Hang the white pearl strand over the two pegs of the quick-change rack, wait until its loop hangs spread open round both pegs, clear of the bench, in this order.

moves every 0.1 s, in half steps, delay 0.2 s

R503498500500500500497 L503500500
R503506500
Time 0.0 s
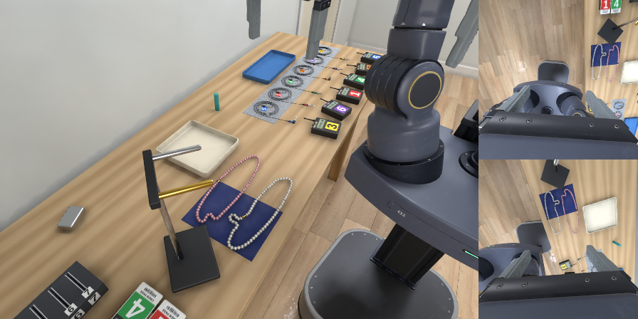C545 R517553372500600500428500569110e586497409 L566537312500600500428500569110e642494305

R503518500500500500487
R500540500500498500500 L503498500
R500562500500498500487
R499584499500498500500
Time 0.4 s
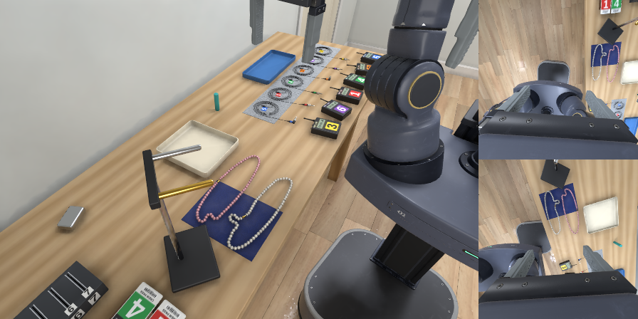C545 R517558372500600500428500569097e586497409 L566537312500600500428500569110e642494305

R497600500500496503487
R497610500
R499608499500496500487
R499612499500496500500
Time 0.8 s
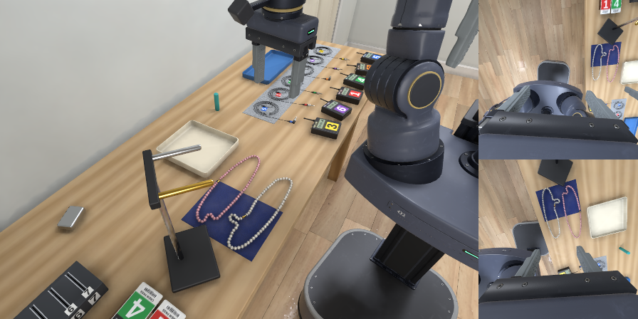C545 R516575372500600500426500567071e584497408 L566537312500600500428500569110e642494305

R499608499499496501488
R499608499
R499612501500498500492
R497610500501496501500
